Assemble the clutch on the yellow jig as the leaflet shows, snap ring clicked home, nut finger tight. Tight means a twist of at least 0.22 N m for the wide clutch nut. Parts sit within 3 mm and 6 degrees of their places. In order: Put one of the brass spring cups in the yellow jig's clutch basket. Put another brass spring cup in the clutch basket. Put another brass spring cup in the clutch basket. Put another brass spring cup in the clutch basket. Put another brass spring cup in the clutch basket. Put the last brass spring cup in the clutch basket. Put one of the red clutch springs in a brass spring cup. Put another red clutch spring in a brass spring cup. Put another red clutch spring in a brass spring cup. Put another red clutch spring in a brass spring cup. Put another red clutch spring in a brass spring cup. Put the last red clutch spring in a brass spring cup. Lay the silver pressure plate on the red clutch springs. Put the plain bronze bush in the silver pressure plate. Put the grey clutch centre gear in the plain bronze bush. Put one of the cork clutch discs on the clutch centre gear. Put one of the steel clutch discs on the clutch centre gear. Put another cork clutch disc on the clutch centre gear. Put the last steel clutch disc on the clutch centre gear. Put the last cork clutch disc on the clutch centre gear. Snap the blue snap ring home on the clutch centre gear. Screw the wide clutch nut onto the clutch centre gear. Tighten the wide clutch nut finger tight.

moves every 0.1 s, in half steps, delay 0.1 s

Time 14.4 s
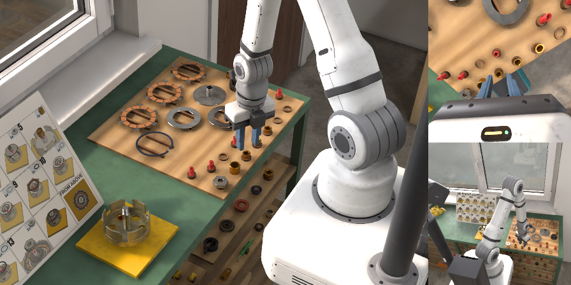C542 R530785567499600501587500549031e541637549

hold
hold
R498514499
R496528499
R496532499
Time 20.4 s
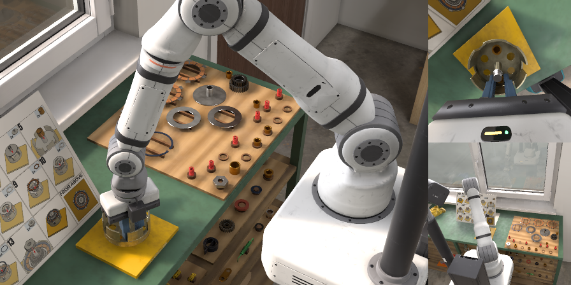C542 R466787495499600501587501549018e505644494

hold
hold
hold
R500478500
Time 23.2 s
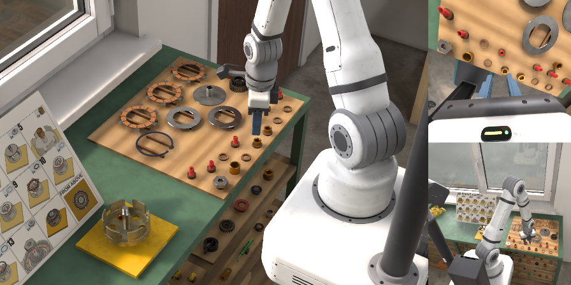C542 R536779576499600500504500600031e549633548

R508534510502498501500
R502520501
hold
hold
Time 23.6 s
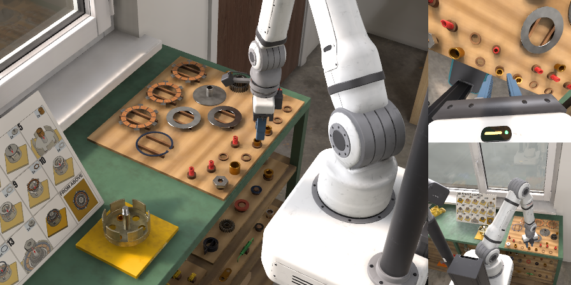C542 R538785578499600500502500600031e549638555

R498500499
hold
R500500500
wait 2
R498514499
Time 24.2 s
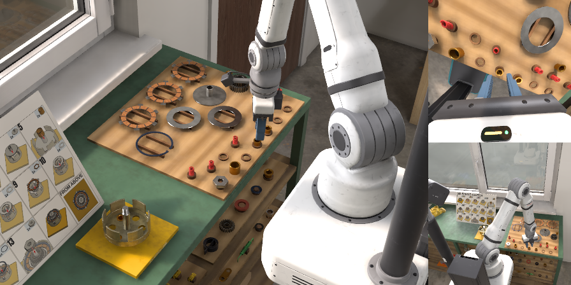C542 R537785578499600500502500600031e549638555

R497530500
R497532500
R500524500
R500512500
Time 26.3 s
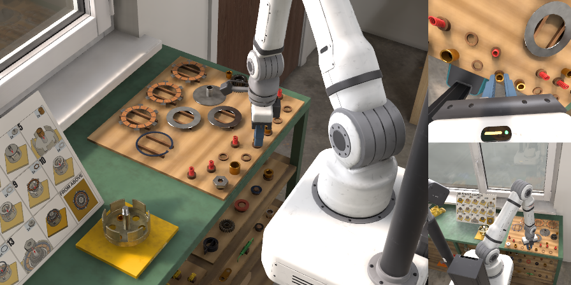C542 R537792578499600500501500600018e546643560

R480444479
R458444459
R438456442
R428472432
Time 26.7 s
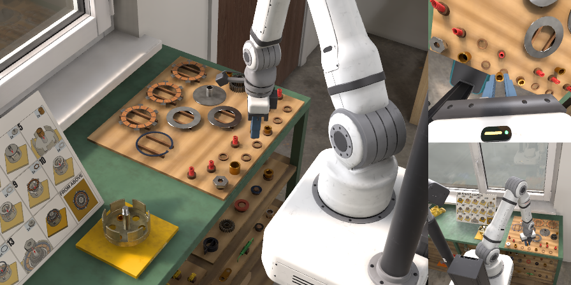C542 R533782574499600501501499600018e547635549

R425482429498500499500
R424482427
R422482426
R422482426
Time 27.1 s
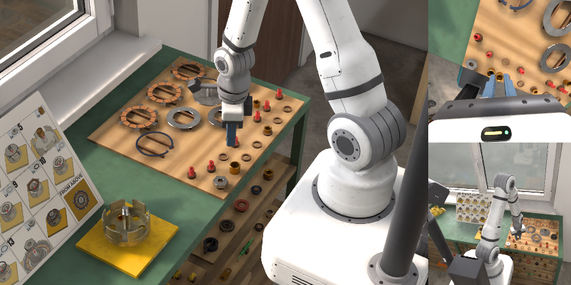C542 R517776559500600500501500600018e538631536

R423482429
R423482429
R422482426
R422482426500502500500
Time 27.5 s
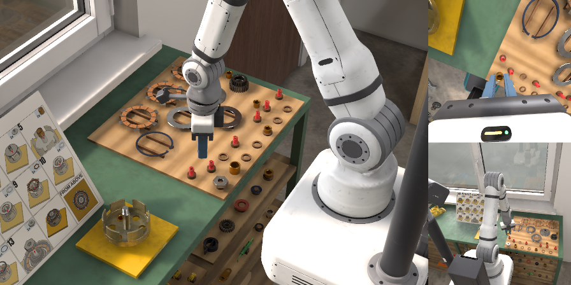C542 R501773544500600500501500600018e531629524

R421482428
R421482428
R422484426
R422486426
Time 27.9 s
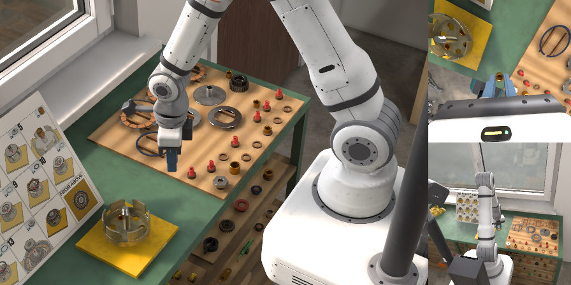C542 R484768528500600501502499600018e526629513

R421490428
R421492428
R422496426
R427502430
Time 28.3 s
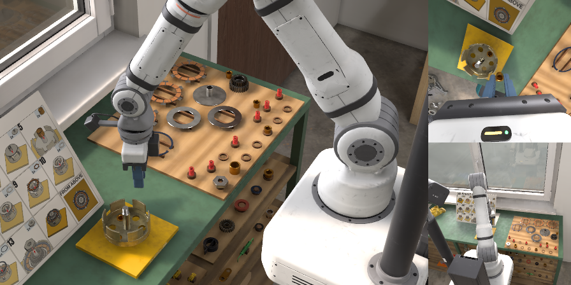C542 R467766513500600500502500600018e520632504

R448528449
R471552472
R488552489
R497536498
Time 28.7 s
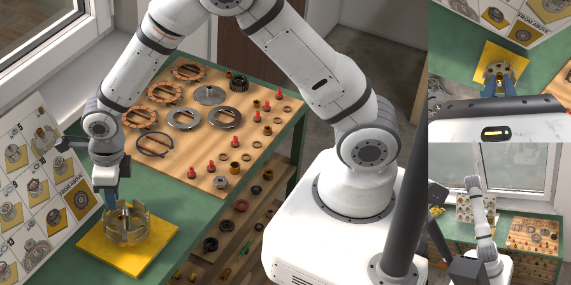C542 R456771501500600500502500600018e511638498

R502518501
hold
hold
R500498500
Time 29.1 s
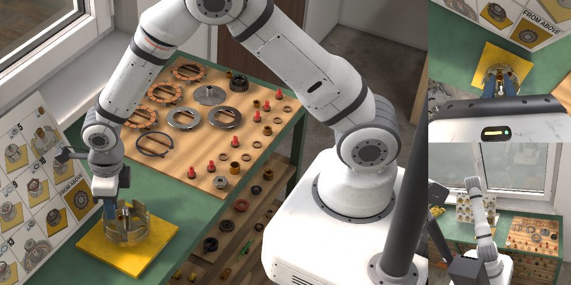C542 R455776501499600500502500600018e508641498

hold
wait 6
R500518500
R500538500
R500542500502498501500
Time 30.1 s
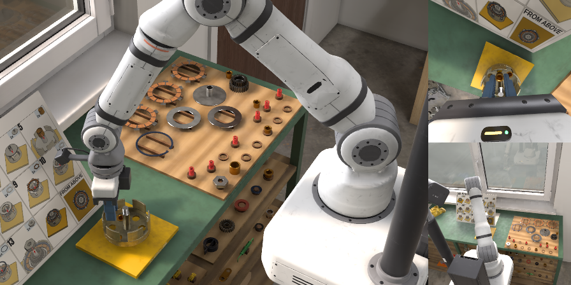C542 R455779501500600500502500600018e507642498

R500530500
R503520500
R500514500
R500508500
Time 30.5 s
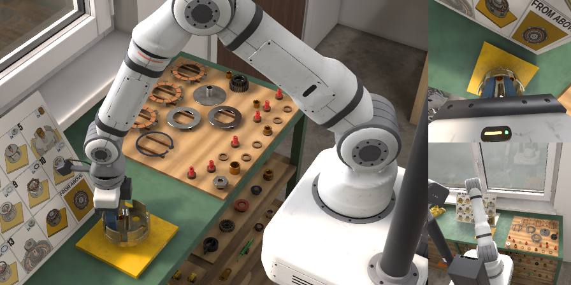C542 R455785501499600501501499600018e503647498

hold
hold
hold
R500506500
R500510500500500500514
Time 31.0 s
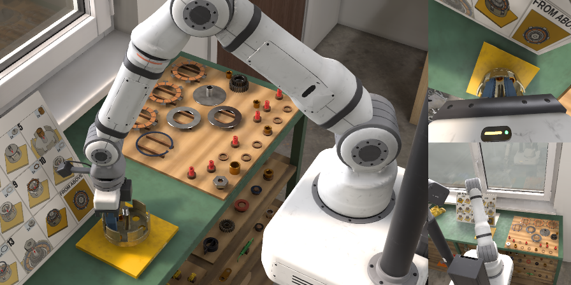C542 R455786501499600501501499600018e502647498

R500508500500500500506
hold
hold
hold
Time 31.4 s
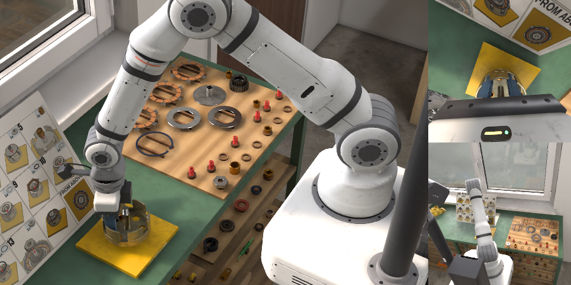C542 R455787501499600501501499600028e501648498

hold
hold
hold
R500478500
R500452500
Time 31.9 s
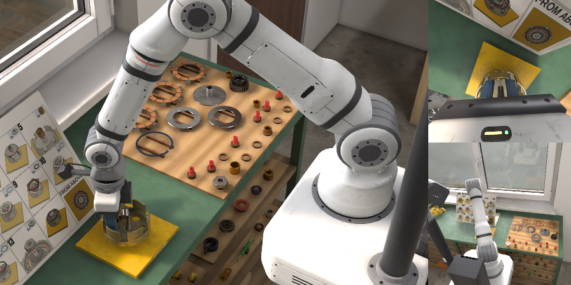C542 R455787501499600501501499600024e501648498

R502422501
R505408506500500500507
R530430531
R559466558
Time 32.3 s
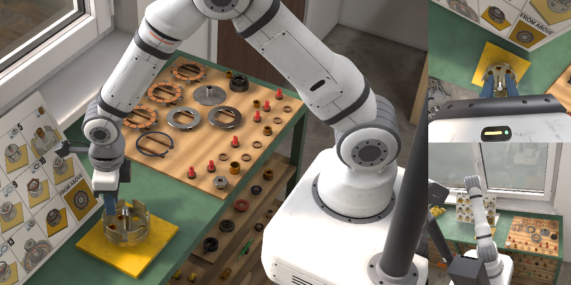C542 R456770502498600501501499600024e510639498

R574494576
R576504580
R577508578
R577508578
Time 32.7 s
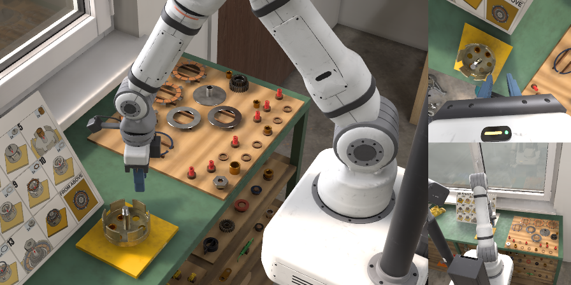C542 R472769518499600500501500600031e519632506

R579508579498502499500
R579508579
R579510579
R577510578
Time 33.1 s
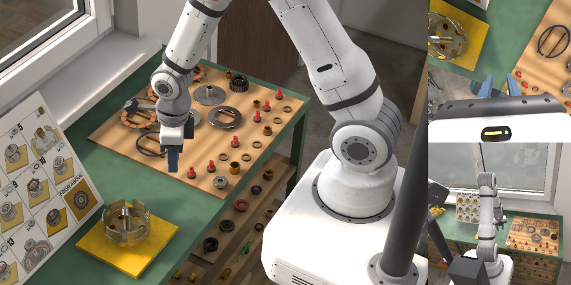C542 R489771535499600499502501600031e526630517

R577508578
R579508579
R578510581
R576510580
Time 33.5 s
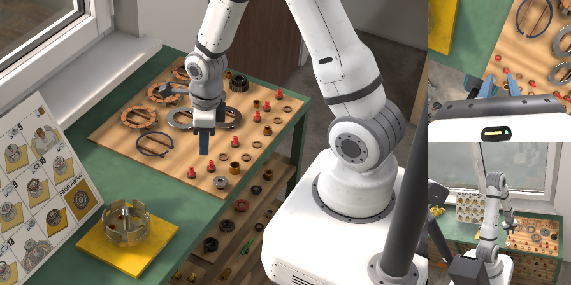C542 R503773550499600499502501600031e533629528

R576510580
R579510579
R578510581
R576510580
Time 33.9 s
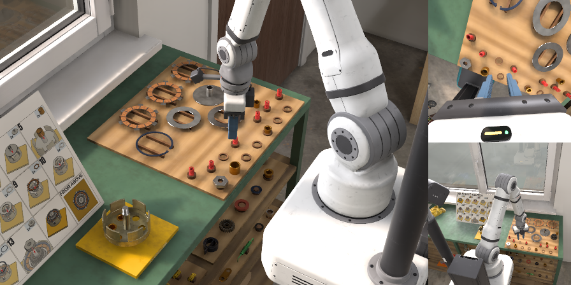C542 R522775569499600500502500600031e542631540

R576510580
R574512579
R565522567
R549534552
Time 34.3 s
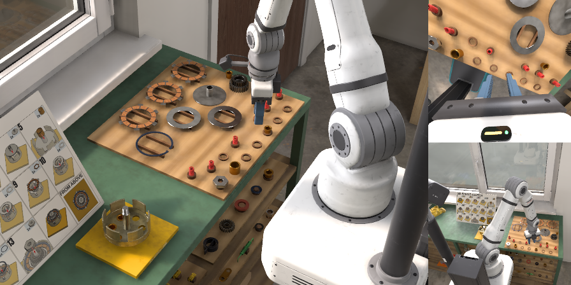C542 R538778585499600500502500600031e552633550

R525538530
R508534510
R500520500
R500508500
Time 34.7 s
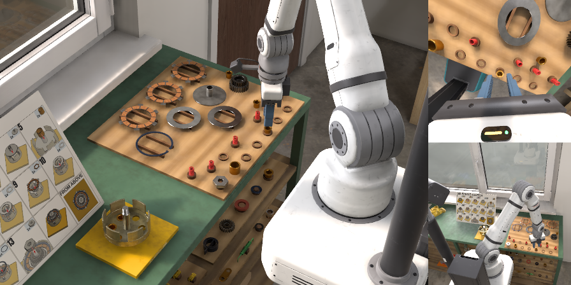C542 R543785590500600500502500600031e555639559

hold
hold
hold
R500516500
R500530503499500502500
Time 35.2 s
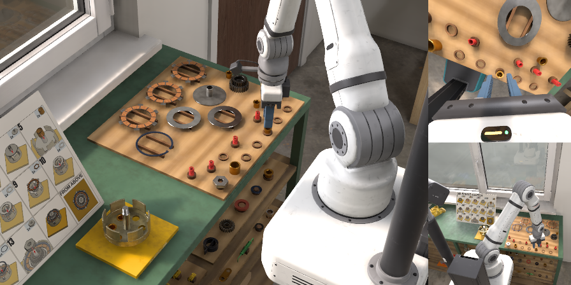C542 R543785590500600500502500600031e554640560

R500532503
R500524500
R500512497
hold
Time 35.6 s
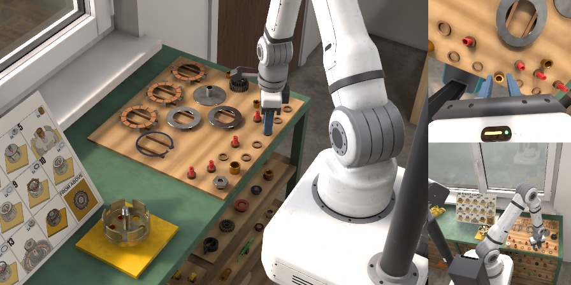C542 R543791591499600500502500600031e553645564

hold
R500500500500500500480
hold
hold
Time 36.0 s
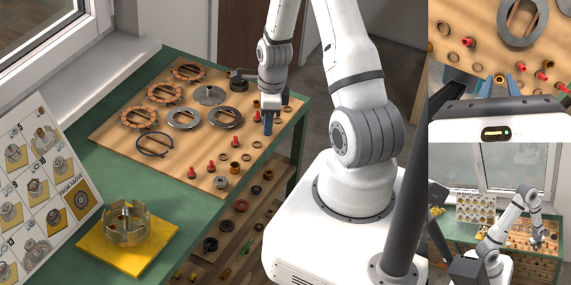C542 R543792590499600500502500600030e553645564

hold
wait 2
R501498498500500500492
hold
R500500500
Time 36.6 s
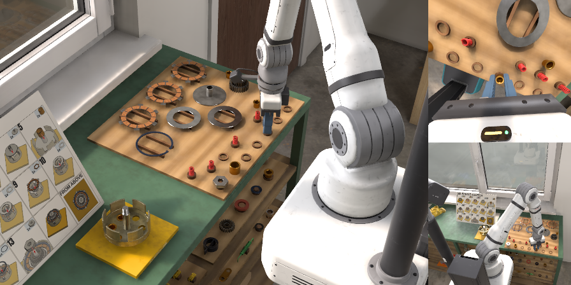C542 R543792590499600500502500600018e553645564

hold
hold
hold
hold
R502478501
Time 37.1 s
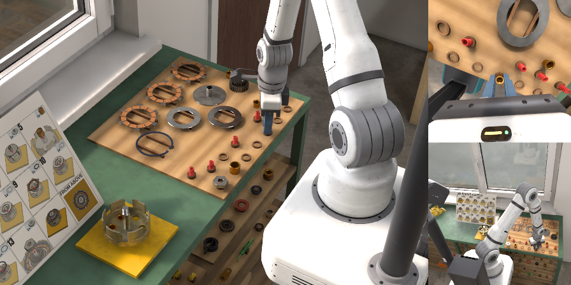C542 R543792590499600500502500600018e553645564

R498456496
R481444475
R460446453
R444460434
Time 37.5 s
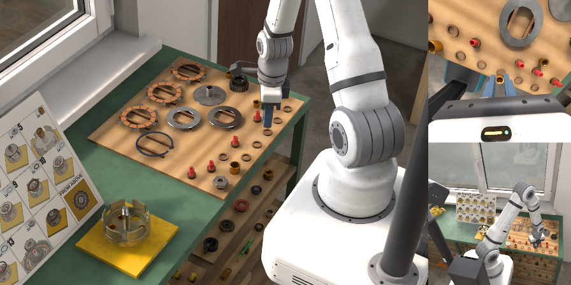C542 R542785588499600500502500600018e553639558

R437474422500500500500
R433482417
R432484416
R432484416
